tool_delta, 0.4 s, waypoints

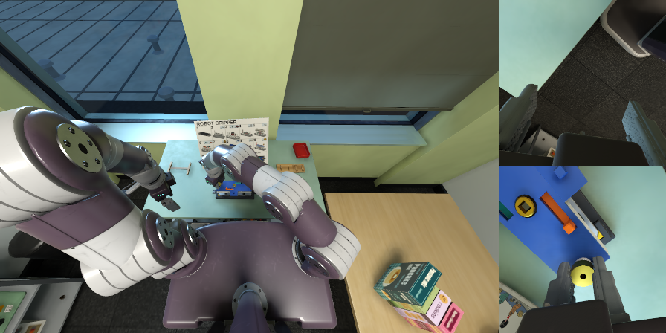R -167 809 398, 0 100 0, -49 0 -87, 23. L -284 567 232, 0 100 0, 49 0 -87, 94. Base. Head 0 58. Camera 915, 0 85 53, 100 0 0

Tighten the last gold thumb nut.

R500500500500500500510 B500500500
